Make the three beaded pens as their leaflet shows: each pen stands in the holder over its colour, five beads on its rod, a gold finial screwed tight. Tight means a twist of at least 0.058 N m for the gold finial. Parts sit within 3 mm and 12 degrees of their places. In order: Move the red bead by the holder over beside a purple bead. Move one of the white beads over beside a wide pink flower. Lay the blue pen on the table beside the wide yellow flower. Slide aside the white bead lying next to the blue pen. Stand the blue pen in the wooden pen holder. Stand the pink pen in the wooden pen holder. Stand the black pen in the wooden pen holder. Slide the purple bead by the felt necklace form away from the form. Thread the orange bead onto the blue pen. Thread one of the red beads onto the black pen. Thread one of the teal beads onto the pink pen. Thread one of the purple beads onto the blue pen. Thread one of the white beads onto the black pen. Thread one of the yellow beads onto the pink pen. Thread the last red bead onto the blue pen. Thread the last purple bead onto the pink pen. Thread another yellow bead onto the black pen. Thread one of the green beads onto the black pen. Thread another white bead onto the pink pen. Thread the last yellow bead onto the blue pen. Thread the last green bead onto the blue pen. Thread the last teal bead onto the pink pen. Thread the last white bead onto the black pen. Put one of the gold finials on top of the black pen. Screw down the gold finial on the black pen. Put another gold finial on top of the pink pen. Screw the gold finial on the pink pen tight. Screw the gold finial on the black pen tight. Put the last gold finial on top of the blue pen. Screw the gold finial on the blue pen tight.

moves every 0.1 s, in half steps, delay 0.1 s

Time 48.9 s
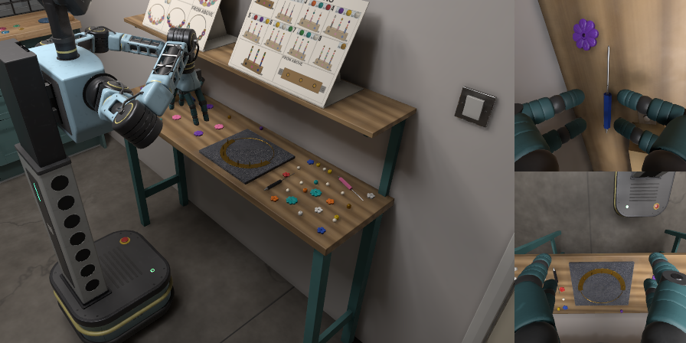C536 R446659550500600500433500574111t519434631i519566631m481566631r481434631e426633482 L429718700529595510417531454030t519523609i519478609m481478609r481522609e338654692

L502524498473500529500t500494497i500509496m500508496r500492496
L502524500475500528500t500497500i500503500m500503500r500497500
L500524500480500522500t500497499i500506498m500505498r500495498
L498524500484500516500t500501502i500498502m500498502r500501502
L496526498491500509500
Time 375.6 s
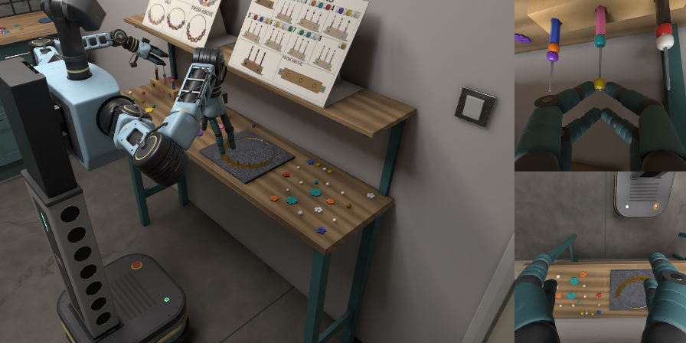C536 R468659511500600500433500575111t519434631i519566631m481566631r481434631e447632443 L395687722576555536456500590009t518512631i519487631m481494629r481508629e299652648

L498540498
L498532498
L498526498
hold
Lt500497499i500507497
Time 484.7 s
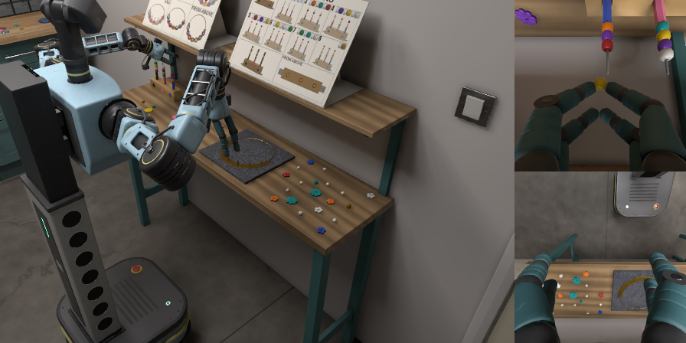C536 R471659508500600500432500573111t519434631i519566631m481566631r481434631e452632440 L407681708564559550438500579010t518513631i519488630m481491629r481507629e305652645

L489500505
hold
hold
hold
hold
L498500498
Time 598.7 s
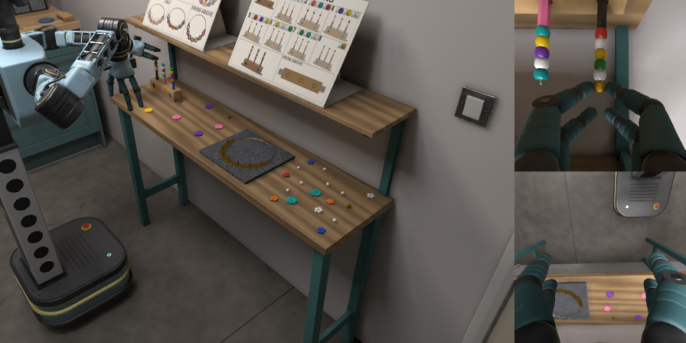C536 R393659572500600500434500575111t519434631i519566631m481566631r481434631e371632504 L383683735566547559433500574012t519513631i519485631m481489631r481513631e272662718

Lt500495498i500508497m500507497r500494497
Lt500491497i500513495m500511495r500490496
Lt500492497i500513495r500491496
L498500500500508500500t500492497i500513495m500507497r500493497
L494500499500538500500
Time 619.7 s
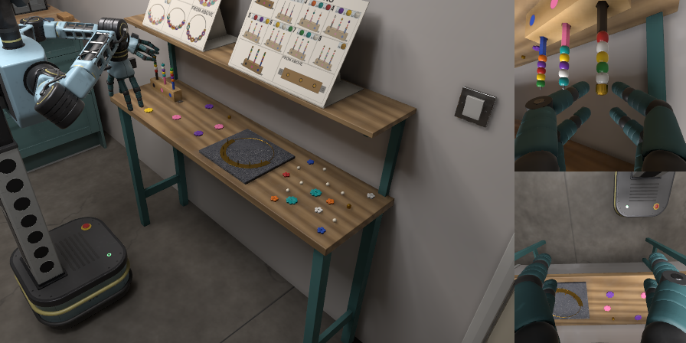C536 R393659572500600500434500575111t519434631i519566631m481566631r481434631e371632504 L382685734585549521476500597026t518521631i519479631m481480631r481520631e259655720

L504492502502406496500t500494500i500504500m500504500r500495500
L504490502503426494500
Lt500494500i500505500m500504500r500495500
Lt500494500i500505500m500504500r500495500
Lt500494500i500504500m500504500r500495500
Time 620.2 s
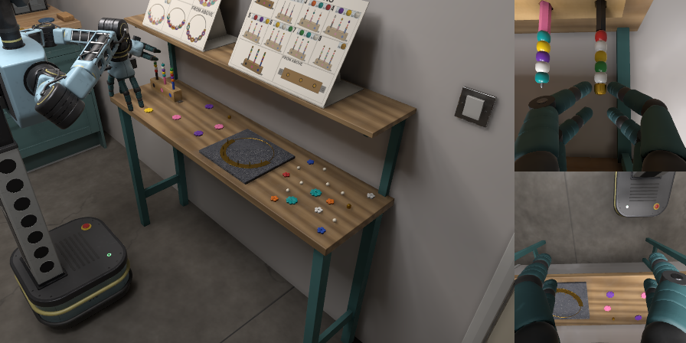C536 R393660572499600500434500575111t519434631i519566631m481566631r481434631e371632504 L382684735566547558434500575015t518515631i519484631m481484631r481516631e271659719

L496498500i500505500m500504500r500495500
L498498500500504500500t500500499i500499500m500504500
L496500500500534502500t500496498i500503498m500501499r500498499
L494502499500566502500t500493497i500508496m500505497r500494497e427476509
L492500499500584500500t500490497i500514495m500509496r500490496
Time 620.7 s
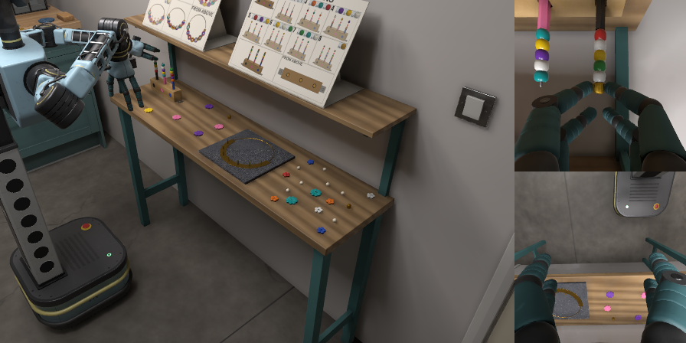C536 R393660572499600500434500575111t519434631i519566631m481566631r481434631e371632504 L382684735568547556437500577012t518512631i519484631m481488631r481510631e270659719

L494498501498584498500t500491497i500515495m500510496r500490496
L498496504498576496500t500494498i500511496m500505498r500495498
L501492506498552496500t500499499i500503499m500499500r500501500
Lt500502500i500498500m500496501r500504501
L500492504500510496500t500504500i500496500m500494501r500506501
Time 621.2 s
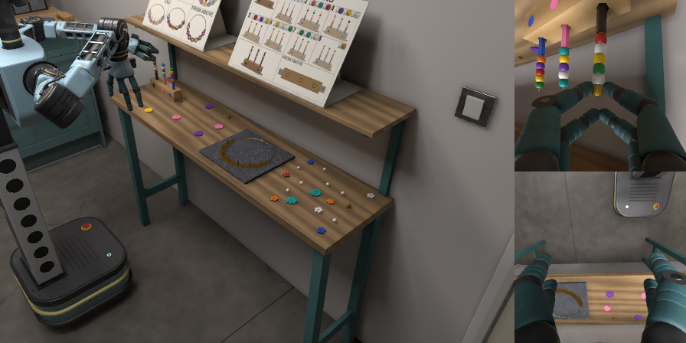C536 R393659572500600500434500575111t519434631i519566631m481566631r481434631e371632504 L382684734587548511487500599010t518510631i519485631m481492629r481506629e258652720

Lt500505500i500494500m500493501r500507501
Lt500509500i500492500m500492501r500510501
L498498498i500497500m500493501r500509501
Lm500495501r500507501
Li500502500
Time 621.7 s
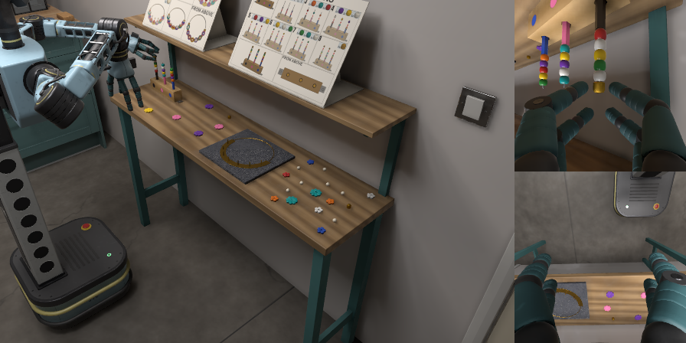C536 R393659572500600500434500575111t519434631i519566631m481566631r481434631e371632504 L382684734588547509489500599026t518520631i519478631m481482630r481517630e258651720

Lm500498501r500503500
Li500501500r500502500
hold
Lm500499500
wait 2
L496502496500478502500
L497502494500454502500
L499500494500434500500
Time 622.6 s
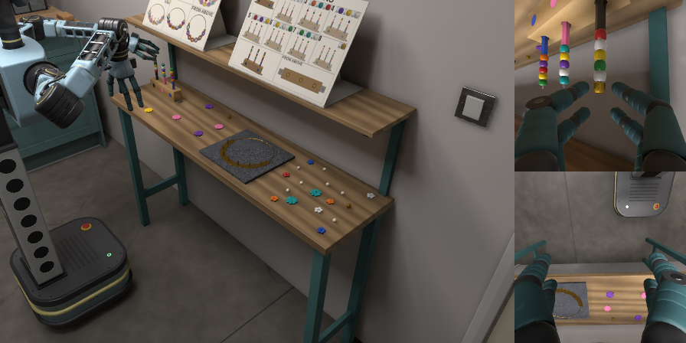C536 R393659572500600500434500575111t519434631i519566631m481566631r481434631e371632504 L382684734587548511487500599026t518521631i519479631m481479631r481521631e258652720

L502496498500416498500
L504492500502408496500t500495500i500505500m500505500r500496500
L504490500503426494500
Lt500495500i500505500m500505500r500496500
Lt500495500i500505500m500505500r500496500
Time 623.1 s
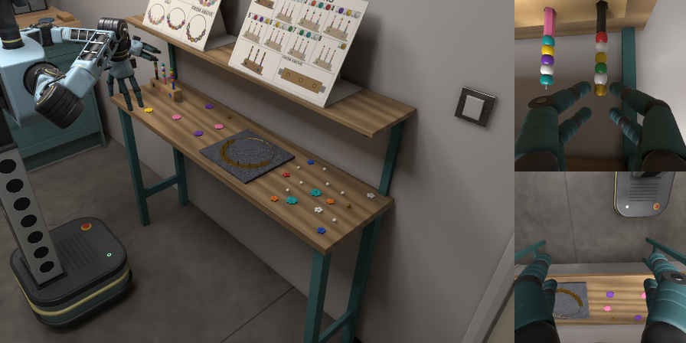C536 R393659572500600500434500575111t519434631i519566631m481566631r481434631e371632504 L383684734570548553440500580019t518517631i519482631m481482631r481519631e269658719

Lt500495500i500505500m500505500r500496500
Lt500495500i500505500m500505500r500496500
L498500500500498500500t501500500i500501500m500504500r500496500
L498500500r500496500
Lt500496499i500506498m500503499r500497499
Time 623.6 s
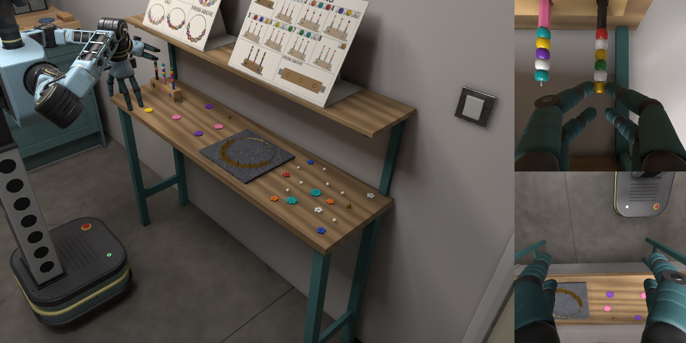C536 R393659572500600500434500575111t519434631i519566631m481566631r481434631e371632504 L383684735566547559433500574011t519513632i519486632m481489631r481513631e272659719

Lt500492497i500511496m500507497r500494497
Lt500489496i500515494m500511495r500490495
hold
L498498500500506500500e492490503
L496500500500536500500i500515494e457484508
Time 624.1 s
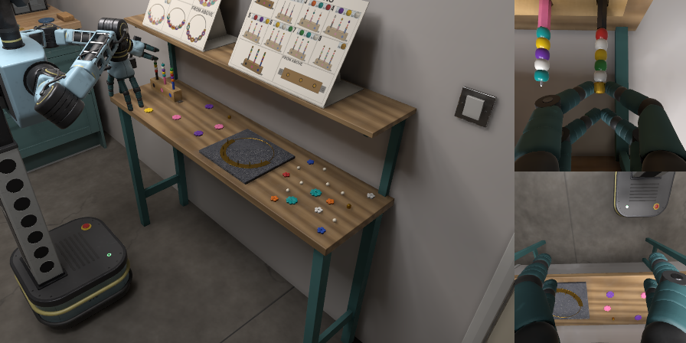C536 R393659572500600500434500575111t519434631i519566631m481566631r481434631e371632504 L383684735566547559433500574008t519511631i519487631m481495629r481507628e272659719

L492500499500568502500
L492500501500582500500
L492500501498582500500
L497498506498574498500t500493497i500512495m500505497r500495498
L499494506498552496500t500497499i500505498m500502499r500498499
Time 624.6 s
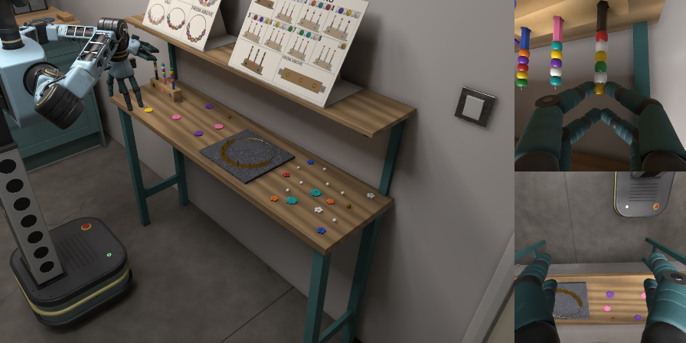C536 R392659572500600500434500575111t519434631i519566631m481566631r481434631e371632504 L382684733584549524472500596008t519511631i519487631m481495629r481507628e259654720

L499492508501528494500t500501500i500499500m500499500r500501500
L498492504t500503500i500497500m500497500r500503500
L498494500500504498500t500505500i500495500m500495500r500505500
L498496498t500509500i500492499m500489501r500509501
Lt500507500i500494500m500489502r500509502
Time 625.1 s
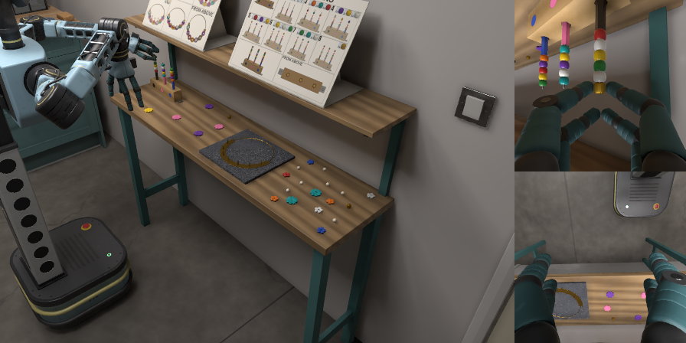C536 R393659572500600500434500575111t519434631i519566631m481566631r481434631e371632504 L383684734588547509489500599016t519516631i519483632m481491629r481511629e258652720

Lt500504500i500497500m500491502r500508502
Lm500494501
Lr500503501
hold
hold
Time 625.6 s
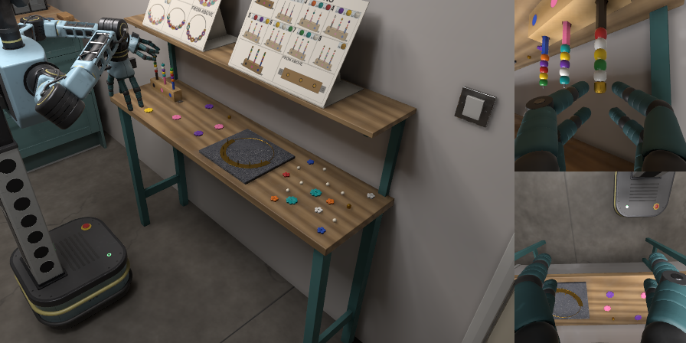C536 R393659572500600500434500575111t519434631i519566631m481566631r481434631e371632504 L383684734588547509490500599026t519521631i519479631m481480631r481520631e258652720

L494502495500478500500
L492502495500456500500
L493498493500436500500
L498494498502418498500e551530497
L504492500502406496500t500495500i500506499m500504500r500495500
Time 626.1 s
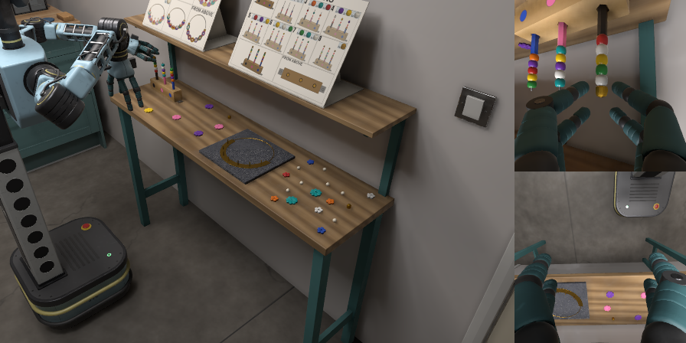C536 R393659572500600500434500575111t519434631i519566631m481566631r481434631e371632504 L382685734580549533462500592026t519521631i519479631m481479631r481520631e261655720

L504490500503424494500
L502492498503454494500t500495500i500506500r500495500
Lt500495500i500505500m500504500r500495500
Lt500495500i500504500m500504500r500495500
Lt500495500i500505500m500504500r500495500
